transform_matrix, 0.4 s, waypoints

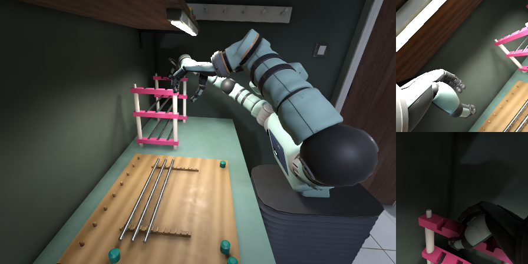R 740 -551 318, 67 -16 -73, 0 -98 21, 40, tips 12 12 105, 18 64 106, 3 65 105. L 541 168 385, 42 -7 -90, -89 16 -43, 40, tips 13 -11 105, 17 -64 105, 4 -65 106. Base. Camera 474 690 512, 4 -90 -42, -100 -6 4
right matrix: 0.745 0.001 0.667 0.740 0.141 -0.977 -0.157 -0.551 0.652 0.211 -0.729 0.318; gripper: 0.040; thumb: 0.012 0.012 0.105; index: 0.018 0.064 0.106; middle: 0.003 0.065 0.105
left matrix: -0.174 -0.891 0.419 0.541 -0.985 0.159 -0.072 0.168 -0.002 -0.426 -0.905 0.385; gripper: 0.040; thumb: 0.013 -0.011 0.105; index: 0.017 -0.064 0.105; middle: 0.004 -0.065 0.106
base: 0.000 0.000 0.000

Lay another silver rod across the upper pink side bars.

right matrix: 0.745 -0.001 0.667 0.740 0.140 -0.977 -0.158 -0.550 0.653 0.211 -0.728 0.336; gripper: 0.041; thumb: 0.012 0.011 0.105; middle: 0.003 0.065 0.106
left matrix: -0.174 -0.891 0.419 0.541 -0.985 0.158 -0.073 0.169 -0.002 -0.425 -0.905 0.385; gripper: 0.041; thumb: 0.013 -0.011 0.104; index: 0.018 -0.065 0.106; middle: 0.004 -0.066 0.106
